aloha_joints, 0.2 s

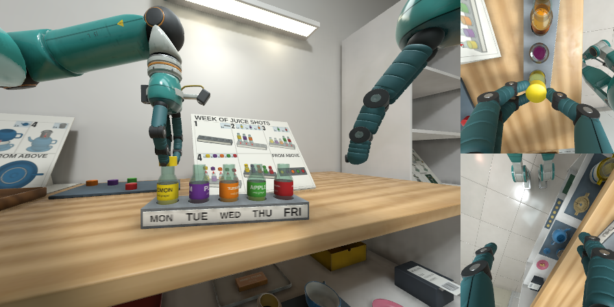R joints 126 42 -67 111 108 -96 10, 371 14 130, 0 0 -100, 0 100 0, 126, tips 0 -75 146, 12 74 147, -12 74 147. L joints -38 96 88 137 -65 98 -79, 277 358 119, 2 0 -100, -60 -80 -1, 22, tips 0 20 145, 12 -19 146, -12 -18 146. Torso joints 388. Base. Head 46 0. Camera 159 64 126, 70 72 0, 72 -70 0
[-0.671, 1.668, 1.541, 2.389, -1.138, 1.714, -1.380, 0.17, 0.000, 0.020, 0.145, 0.012, -0.019, 0.146, -0.012, -0.018, 0.146, 2.207, 0.730, -1.168, 1.943, 1.891, -1.675, 0.168, 1.00, 0.000, -0.075, 0.146, 0.012, 0.074, 0.147, -0.012, 0.074, 0.147, 0.388, 0.000, 0.000, 0.000, 0.799, 0.000]

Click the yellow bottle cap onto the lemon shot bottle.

[-0.676, 1.662, 1.521, 2.401, -1.157, 1.694, -1.382, 0.05, 0.000, -0.010, 0.129, 0.012, 0.007, 0.135, -0.012, 0.006, 0.135, 2.207, 0.730, -1.168, 1.943, 1.891, -1.675, 0.168, 1.00, 0.000, -0.075, 0.146, 0.012, 0.074, 0.147, -0.012, 0.074, 0.147, 0.388, 0.000, 0.000, 0.000, 0.798, 0.001]
